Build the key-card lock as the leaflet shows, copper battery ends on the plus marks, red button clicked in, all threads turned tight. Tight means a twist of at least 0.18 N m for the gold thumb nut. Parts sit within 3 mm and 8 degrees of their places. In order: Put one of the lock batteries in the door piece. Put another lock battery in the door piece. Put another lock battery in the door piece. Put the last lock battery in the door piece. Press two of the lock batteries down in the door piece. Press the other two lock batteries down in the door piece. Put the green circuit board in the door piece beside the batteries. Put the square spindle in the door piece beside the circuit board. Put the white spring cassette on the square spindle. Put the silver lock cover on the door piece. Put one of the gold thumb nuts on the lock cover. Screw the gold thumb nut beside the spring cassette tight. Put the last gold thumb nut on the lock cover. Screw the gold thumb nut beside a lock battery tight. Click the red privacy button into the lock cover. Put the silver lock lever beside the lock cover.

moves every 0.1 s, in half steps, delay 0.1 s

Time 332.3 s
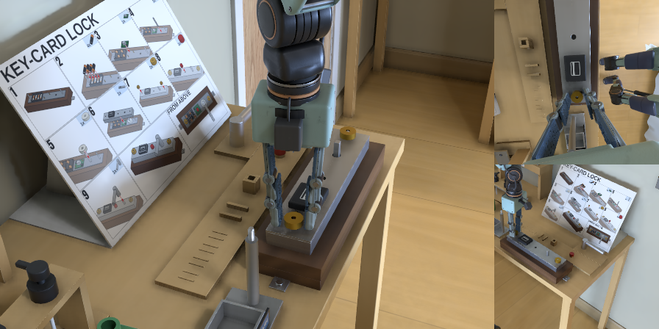C535 R511644433501600500600499504032e542506386

R501498498500388500500
R500500500498386499500
R500500500498386499500
R499500502500386500500
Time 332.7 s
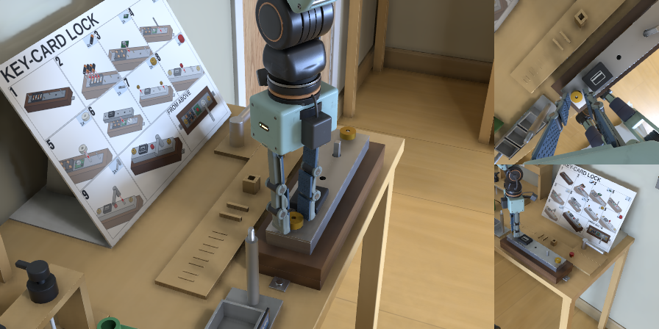C535 R511644433501600500562499578032e546504393

R500500500499386502500
R503500500498388499500
R500500500498384499500e514496521
R497500500500386500500
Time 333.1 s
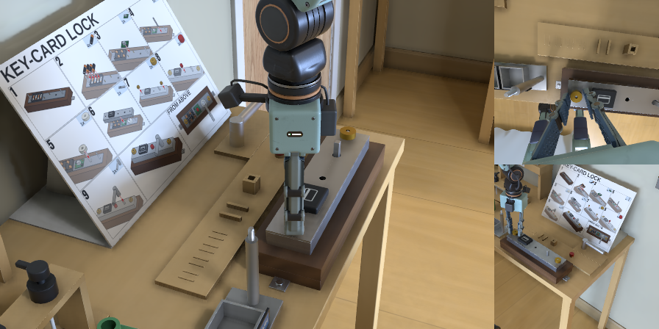C535 R511643433501600501480500598032e550503399

R500500500500388500500
R502500501498388499500
R500500500497386500500
R500500500499386502500
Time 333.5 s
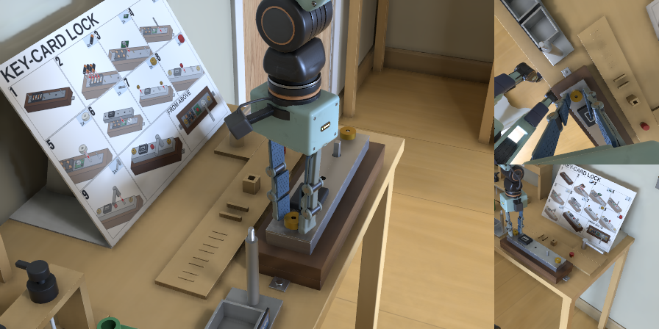C535 R511643433500600501413500548032e554503405

R500500500500388500500
R500500500500392500500
R500500500500420500500
R500500500500452500485
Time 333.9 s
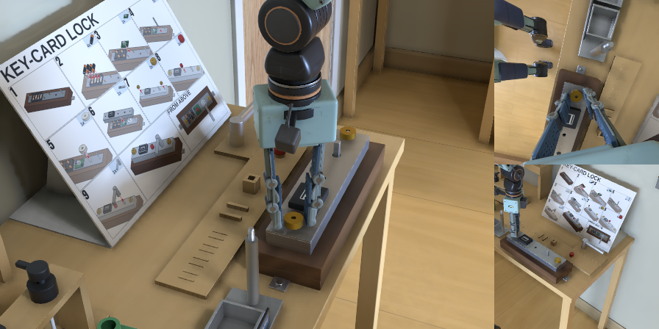C535 R511643433500600501405500469032e558503410

R500500500498478499500
R500500500
hold
hold
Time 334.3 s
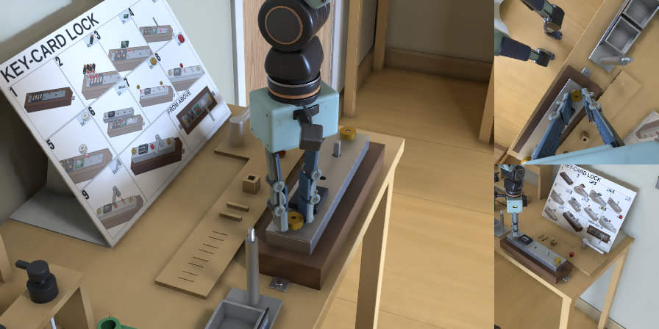C535 R510643433500600500411500455026e558503411

hold
R500500500500510500500
R501500498502550501500
R501500498502594501500e484498472
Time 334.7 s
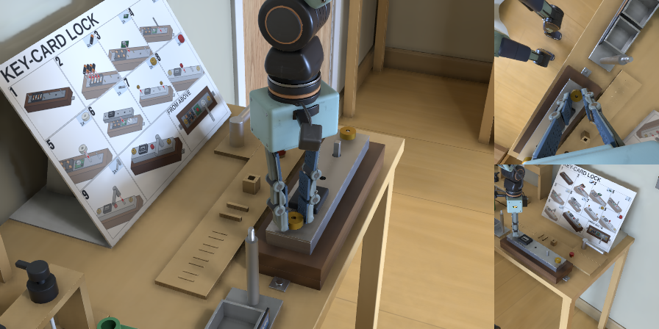C535 R510643433500600500407500462025e557503410

R500500500500614500500
R500500500500614500500
R500500500500618500500
R500500500501616498500
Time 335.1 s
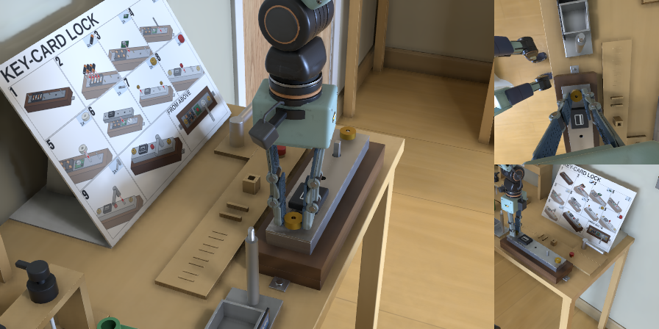C535 R511643433500600500410500544025e554502404

R500500500501618498500
R497500500500618500490
R499500502502618501500e479506468
R499500502502616501500
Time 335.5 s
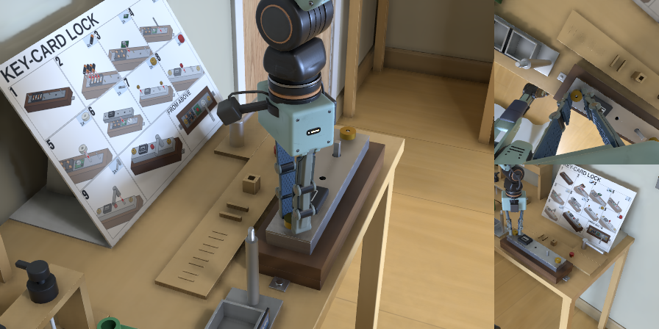C535 R511643433501600500478500598025e550503398

R499500502503618500500
R498500503501618498500
R498500503501616498500
R499500502503616500500
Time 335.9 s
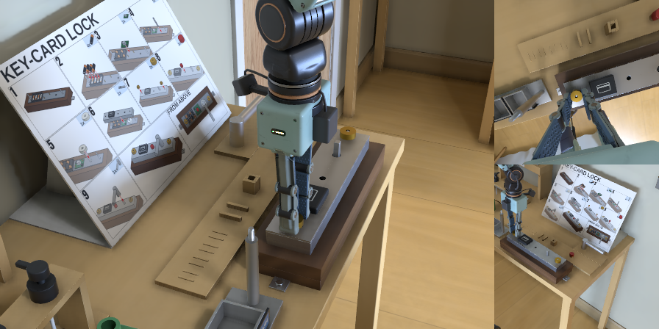C535 R511644433501600499562500578025e545505392

R500500503503616500500
R500500503503618500500e476514463
R500500503503620500500
R500500503503616500500
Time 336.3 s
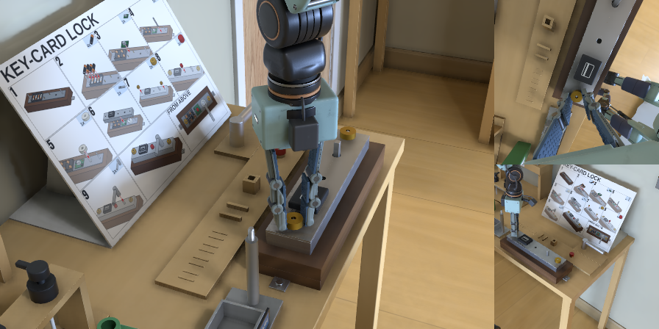C535 R511644433500600499600500502024e541507384

R500500503501618498500
R500500503500618500500
R500500503503618500500e471526456
R500500503501616498500
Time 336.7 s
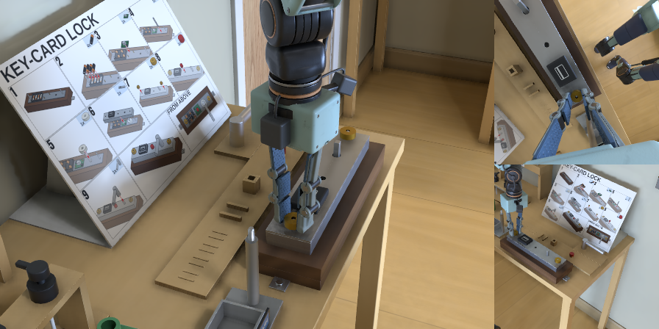C535 R511644433499600499564499423024e535511376

R500500503501616498500
R500500503501610498500
R500500503501568498500
R500500503501522498500
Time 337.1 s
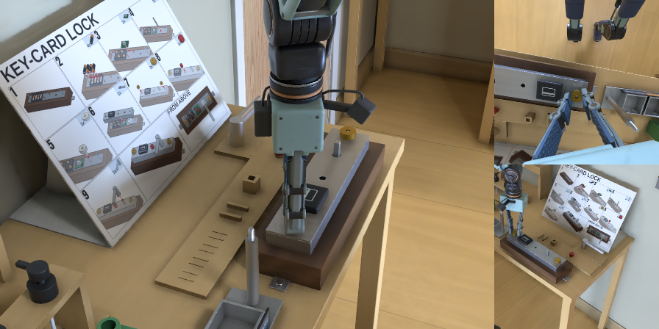C535 R511644433500600499488499401024e531517370

hold
hold
R500500503502498501510
R500500503502498501508
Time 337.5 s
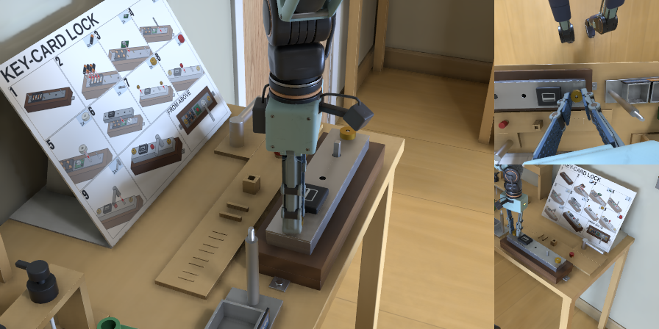C535 R511644433500600499484499401025e531517369

hold
R501502498
R501502498500492497500
R501500498500452497500
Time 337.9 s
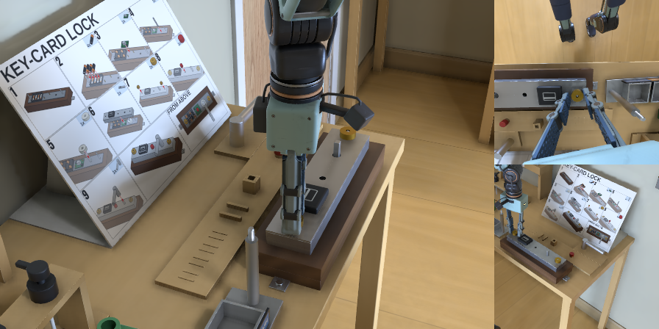C535 R511644433499600500485500401032e531517370

R500500500500410500500e519480525
R500500500499388502500
R501500498500384500500
R500500500500388500500
